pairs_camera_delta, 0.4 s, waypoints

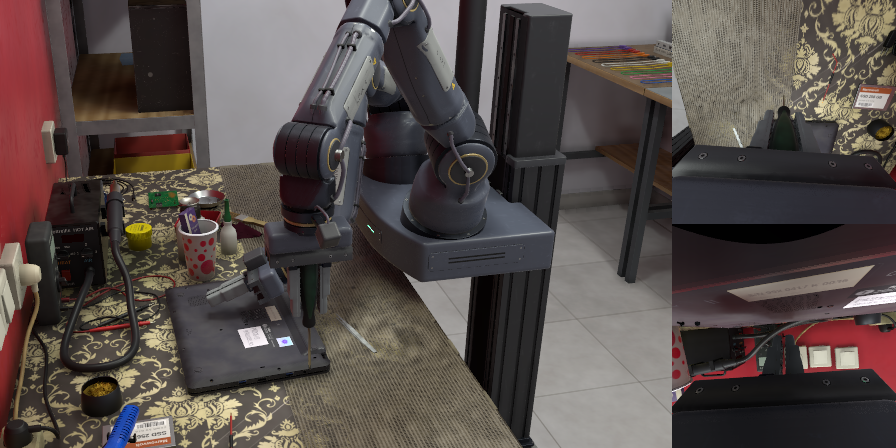R -212 129 1405, -90 43 4, 15 40 -90, 4. L -38 111 1106, 0 91 41, -97 9 -22, 26. Base. Camera 747, 1 -91 -41

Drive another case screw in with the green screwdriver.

R: position x=-1 y=+17 z=+7 rotation rx=+0.2 ry=-0.9 rz=+0.5 grip=+3 | L: position x=+0 y=+0 z=+0 grip=-26 | base forward=+0 left=+0 turn_left=+0.0
